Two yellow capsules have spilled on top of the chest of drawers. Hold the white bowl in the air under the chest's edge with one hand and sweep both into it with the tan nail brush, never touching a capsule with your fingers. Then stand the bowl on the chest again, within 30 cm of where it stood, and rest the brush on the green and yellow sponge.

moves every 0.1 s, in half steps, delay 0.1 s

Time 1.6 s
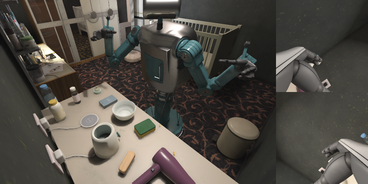C537 R455552449557486419418504442096t515488623i521606624m504606625e445627528 L594568378404483478477500597096t515512623i521394624m504394625e613640443

hold
R501502496501500503500t500506501i500494501m500494500 L496502499498502499500t500494501i500506501m500506500
R505506491502498507500t500511501i500489501m500488500 L489504494495504496500t500489501i500511501m500512500
R512514483506494515500t500511501i500488501m500488500 L479510487489506490500t500489501i500512501m500512500
R519522473510492522500t500512500i500488500m500488500 L466516481482510486500t500488500i500512500m500512500
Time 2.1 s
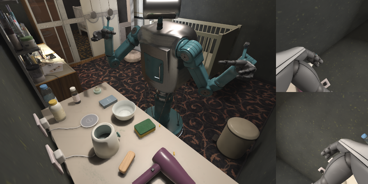C537 R456553448558489419419502441086t515496624i521597626m504598625e445626528 L593568377403485480479503598086t515504624i521403626m504402625e612640442

R522530465512490529500t500512500i500489500m500488500 L458520476477514482500t500488500i500511500m500512500
R525534462512490533500t500512500i500489500m500488500 L452520472475516481500t500488500i500511500m500512500
R527536463512488535500t500512500i500489500m500488500 L451520471473516479500t500498500i500501500m500503500
R527538463512488535500t500511500i500489500m500488500 L451522471473516479500t500490500i500505500m500502500
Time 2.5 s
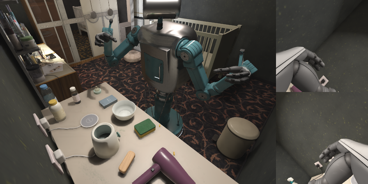C537 R462561440565512425426488434054t515512624i521581626m504581625e442623527 L582574372400497494493525597058t515490624i521417626m504417625e607643432

R525538462510488535500t500510500i500489500m500489500 L451522471473516479500t500499500i500503500m500503500
R525540464509488537500t500508500i500494500m500495500 L451522471473516479500t500497500i500504500m500505500
R526542466507488536500t500503500i500497500m500497500 L450522473473516481500t500499500m500501500
R525542468507488536500t500499500i500498500e499494485 L450520473473514481500t501485498i500509499m500504499
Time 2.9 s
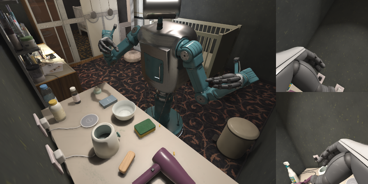C537 R468571432565534432437474427035t515522625i521571626m504572625e440620525 L572579366401512505510544589052t515487625i521420626m504420625e603643424

R521544469507488536500t500503499i500496499m500497499 L450520473473514479500t500499500i500502500m500502500
R521546469505486535500t500502500i500499500m500499500 L450522473473516479500t500494499i500505499m500505499e488492458
R520548471503486537500i500501500 L450522473473516479500t499505500i500497500m500500501e488492458
R518548472503488537500 L450520473473516479500m500499500
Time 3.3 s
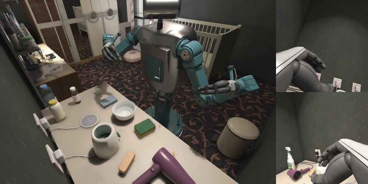C537 R472580427561551439451464421031t515523624i521569625m504570625e440619523 L562583361404526512525556579041t515480624i521425625m504423625e601642418

R514550475503488537500 L450520473473516479500
R514552477503486537500 L450520473473514481500
R511552478503486537500 L447520474473514481500
R507554477503486537500 L449522475473516479500
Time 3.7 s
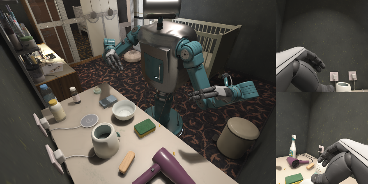C537 R474591422550567446470454416032t515523624i521570625m504570625e439618521 L551588356411543516543565562047t515484624i521422625m504422625e600639409

R507554479501486536500 L449522475473516479500
R504556482499486535500 L449520475473516481500
R501556484499486535500 L447520474473514481500
R499556485501486536500 L447520474473514479500
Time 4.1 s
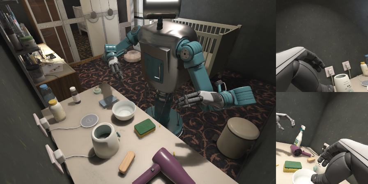C537 R475605417533580451495449414032t515523624i521570625m504570625e439617520 L539594350422561515561568540047t515484624i521422625m504422625e599633399

R495552490499484535500 L449520475473516479500
R493544496499484535500e485480508 L449522475473516481500
R491542495498486531500e479470508 L447522476473514481500
R493546489498490525500e482470505 L447522476473514481500
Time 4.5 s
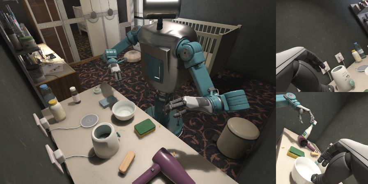C537 R473614416519586453515450415032t515523624i521570625m504570625e437615521 L530599345433573511573565521047t515484624i521422625m504422625e598628392

R498544487499494515500e489480501 L449520477473516481500
R502532488500496506500e497490497 L449522477473516479500
R502518492e499496496 L447522476473516479500
L447522476473514481500
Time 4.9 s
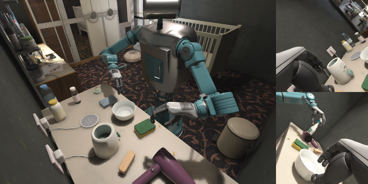C537 R473623413513587453523451416032t515523624i521570625m504570625e435610521 L518605339447585502585553497047t515484624i521422625m504422625e593619382

L448522479473514481500
L448522479473516481500
L449522477473516481500
L447524476473516481500
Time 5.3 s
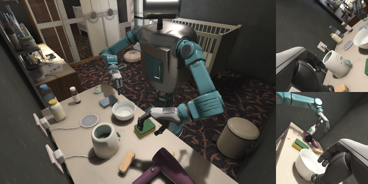C537 R473623413513587453523451416032t515523624i521570625m504570625e435610521 L509609334458591491590539480047t515484624i521422625m504422625e588614377

L446524478473516481500
L446524478473516481500
L448524479473516481500
L448526479473516481500
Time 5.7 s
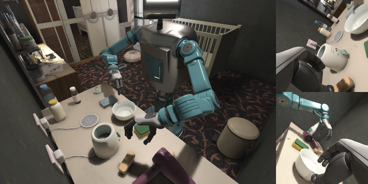C537 R473623413513587453523451416032t515523624i521570625m504570625e435610521 L498615329470593477591520463047t515484624i521422625m504422625e578608372

L452534480475514481500
L459546482480512485500
L474546489486508491500
L489536496
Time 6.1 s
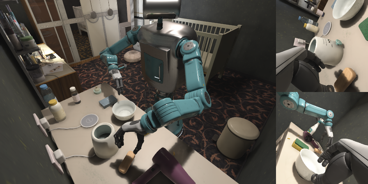C537 R473623413513587453523451416032t515523624i521570625m504570625e435610521 L489623324479591465588502452047t515484624i521422625m504422625e567605371

R500500500 L498522499498500499500
L500508500
hold
hold
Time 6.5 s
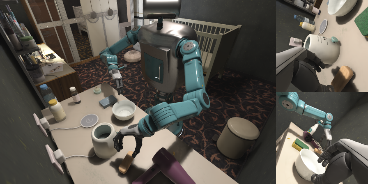C537 R473623413513587453523451416032t515523624i521570625m504570625e435610521 L488627324479591463588500452047t515484624i521422625m504422625e566607372

L500502500
R501506496 L500510500
R503514491e498496493 L503520499
R506528483e497492489 L503536497
R506538477e501492485 L503546497
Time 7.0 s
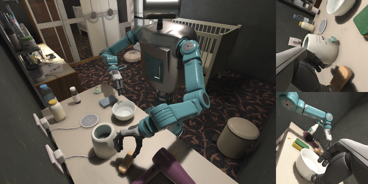C537 R473625412513587453523451416032t515523624i521570625m504570625e434609520 L488630324479591463588500452047t515484624i521422625m504422625e566608372

R506544475e504496480 L503548499
R508544475e505496478 L503542499
R507540477e502494480 L500534500
R506532483e502492482 L500522500
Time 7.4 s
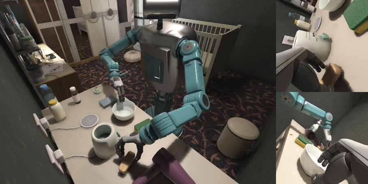C537 R474633407513587453523451416032t515523624i521570625m504570625e435609516 L489638323479591463588500452047t515484624i521422625m504422625e567611374

R504524487e502494486 L500512500
R503516491e501496490
Re500498494
hold
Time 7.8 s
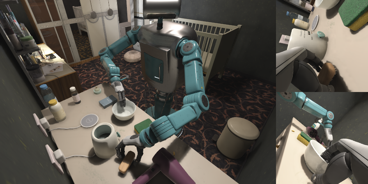C537 R475638404513587453523451416032t515523624i521570625m504570625e435607513 L489641323479591463588500452047t515484624i521422625m504422625e567612374

R500500500
hold
hold
Rt500505500i500495500m500495500 Lt500495500i500505500m500505500
hold
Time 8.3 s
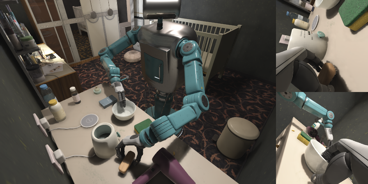C537 R475639404513587453523451416032t515524624i521570625m504570625e435607513 L489641323479591463588500452047t515484624i521422625m504422625e567612374

Rt500505500i500495500m500495500 Li500505500
Rt500505500i500494500m500495500 Lt500497500i500505500m500504500
Rt500504500i500495500m500495500 Lt500497500i500504500m500504500
Rt500504500i500494500m500495500 Li500505500m500504500
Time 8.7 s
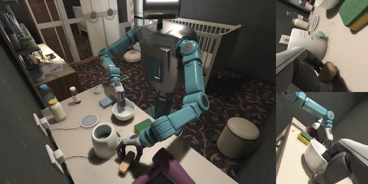C537 R475639404513587453523451416018t515530625i521563626m504563626e435607513 L489641323479591463588500452035t515478624i521429625m504428625e567612374

Rt500505500i500494500m500495500 Lt500497500i500505500m500504500
Rt500505500i500494500m500495500 Lt500502500i500499500m500504500
Rt500505500i500494500m500494500 Li500499500m500505500
Rt500505500i500494500m500494500 Lt501490498i500507498m500502499
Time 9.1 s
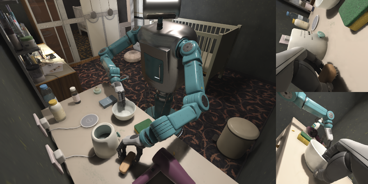C537 R475639404513587453523451416006t516536625i521556626m504557626e435607513 L489641323479591463588500452033t515479624i521431625m504432625e567612374

Rm500494500 Lt502477495i499515496m500504498
Rt500510496i499492496m500497497 Lt503470491i499519494m500507497
Rt502521491i499486493m500495496
Rt503529486i498482491m501492495 Li500519494m500509497
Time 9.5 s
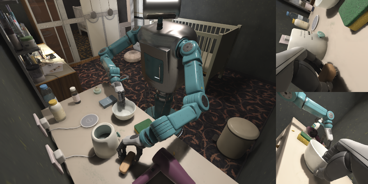C537 R475639404513587453523451416001t515537625i521553626m504554625e435607513 L489641323479591463588500452028t515476624i521433625m504432625e567612374

R500494500t503527487 L500494500
R500484500496500499500t503527488i497482491m501490495 L500484500t502473491
R506468500492500498500 L502464501
R519454500491498497500m499489494 L506442502
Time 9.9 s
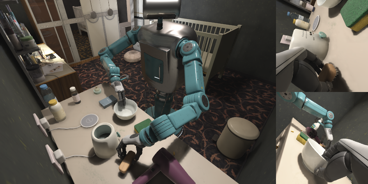C537 R476636404514586451523450417000t515539624i521552625m505555626e435607514 L489638323479591463588500452028t515476624i522433625m504432625e567611374

R544450495490494499500 L516422503500502500500
R575456489492490498500 L526408504500504500500
R597466486496488499500 L545408504500508500500
R602472483498488499500 L569420508500512500500
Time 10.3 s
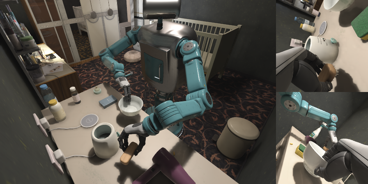C537 R490627401518584449527445421000t516540624i520553625m503554625e438608508 L494620324478591464586500449028t515476624i522433625m504432625e570604370

R604480484498486499500 L589444512500514500500
R604488486498486499500 L603468515500516500500
R602498485498488499500 L611486515501518498500
R600506484498488499500 L613496514501520498500
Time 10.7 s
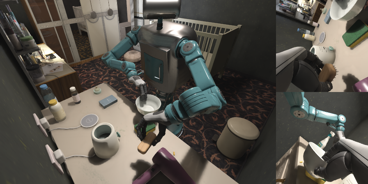C537 R509624399522584450534445424000t516540624i520553625m503553625e444610498 L512611327475590465581500441028t515476624i522433625m504432625e581602370

R597514486498488499500 L613506514502520501500e577500521
R595522487498488499500e549504455 L611516515502518501500e573508526
R591530486498488499500e547504459 L603536515501516498500e563518531
R583538485498488499500 L589560512501514498500e558520534
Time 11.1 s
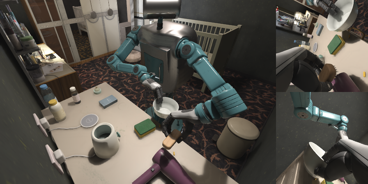C537 R533629395527583452541445428000t516540624i520553625m503553625e458613486 L537614330470590470571500430028t515476624i522433625m504432625e601603376

R565548488499492497500t502525488i499481491 L566576509501512498500e548522535
R543560491498494499500 L544578506501508498500e529526528
R521568494 L524564504
R502572494e524536516 L510544501
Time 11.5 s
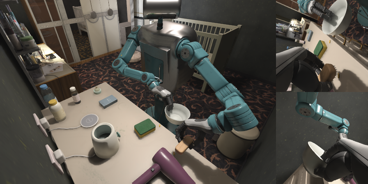C537 R543642392529583453544444430000t517539624i523552625m503553625e467619484 L548629332468590472567500425028t515476624i522433625m504432625e608609382

R497570497e522534518 L504524501
R494566498e516526514 L502510501
R494556498e514520509 L500504500
R496538499e511514506
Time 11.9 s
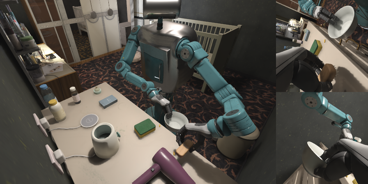C537 R542655392530583453544444430000t517539624i523552625m503553625e470623486 L548633332468591472567500425028t515476624i522433625m504432625e608610383

R498520499e508508502
hold
hold
hold
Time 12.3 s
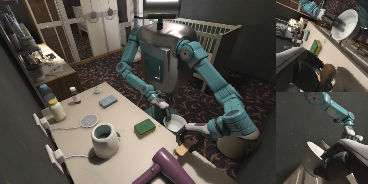C537 R542659392530583453544444430000t517539624i523552625m503553625e471625487 L548633332469591472567500425028t515476624i522433625m504432625e608610383

R496502499501500496500 L500508500
R493504496502500492500 L500520500
R487506489503500491500 L500534500
R482504486503500491500 L499538502
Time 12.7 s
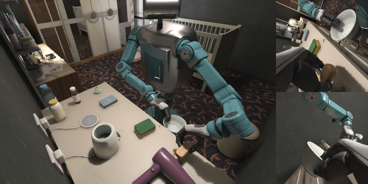C537 R541659391532583454543444429000t517539624i523552625m503553625e471625487 L548635332469591472567500425028t515476624i522433625m504432625e608611383

R482502486 L493530508500502500500
R487500489 L487518515500506500500
R492498493 L487508515500514500500
L489502513500522500500
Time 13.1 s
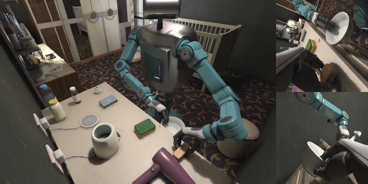C537 R538660388535582455541444428000t517539624i524552625m503553625e469621484 L546641334467591474563500422028t515476624i522433625m504432625e607614384

L489500513500530500500t504473492i498519494
L489500513500534500500e490476480
L488500511500534500500e493468477
L487500513500534500500e491466476
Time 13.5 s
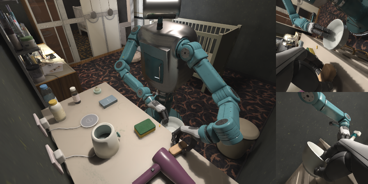C537 R538660388535582455541444428000t517539624i524552625m503553625e469621484 L544641337462591482543500410028t516476624i520433625m504433625e605609380

L487500515500534500500e486472479
L489500515500534500500e483474480
Rt500526488i496481491 L488500517500534500500e483478482
L487500519499534502500e482482484
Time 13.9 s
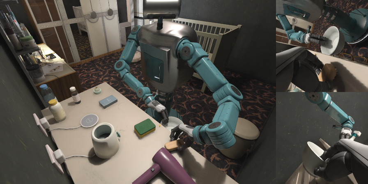C537 R537660388535582455541444428000t516539624i523552625m503553625e469620484 L541641340459591491522500403028t516476624i520433625m504433625e602605377

L490500524500534500500e484486486
L494500525500534500500t502472491m501509497e485488489
L494500530500534500500e486496491
L496500532502534501500e487502496
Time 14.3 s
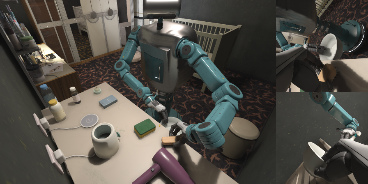C537 R537660388535582455541444428000t515539624i520552625m503553625e469620484 L539641346458591501497500400028t516476624i520433625m504433625e599601374

L500500534502534501500
L503500535500532500500
L503500535500530500500
L504500533500526500500
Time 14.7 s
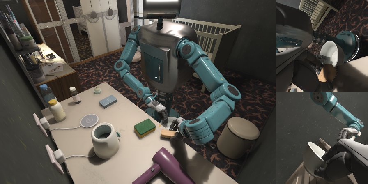C537 R537660388535582455541444428000t515539624i520552625m503553625e469620484 L540641353459591511473500404028t515476624i520433625m504432625e597602374

L506500533500522500500
L508500532500518500500
L510500528
L508500521
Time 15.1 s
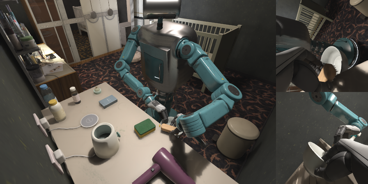C537 R537660388535582455541444428000t515539624i520552625m503553625e469620484 L541641360461591517459500409028t515476624i520433625m504432625e599602374

L503492509
R499500502 L499482497
R493500508 L493468489500492500500
R487498515 L491458489500484500500
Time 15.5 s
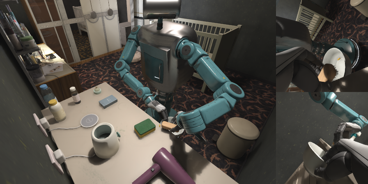C537 R537660388535582455541444428000t515539624i520552625m503553625e469621484 L541639362461591517459500409028t515476624i520433625m504432625e601601374

R480498523 L491464497500474500500e519474500
R474498529 L494478504500468500500
R470498532 L497488509502466501500
R472498533 L496492511502466501500
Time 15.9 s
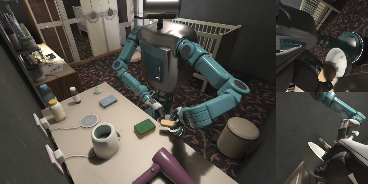C537 R533660393535582455541444428000t515539624i520552625m503553625e464622488 L540632361459591509478500402028t515476624i520433625m504432625e604596374

R477500526 L496494511500466500500
R483500520 L496494513500468500500e543460516
R492498510 L496494513499468502500e533502521
R497498503 L496496513500466500500
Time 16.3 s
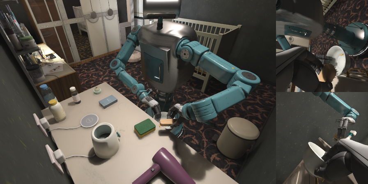C537 R528660399535582455541444428000t515539624i520552625m503553625e459623494 L539631363458591499503500400028t515476624i520433625m504432625e613587377

L498496512502466501500
L498494512502466501500
L496494511500466500500
L496496511500464500500t501473491
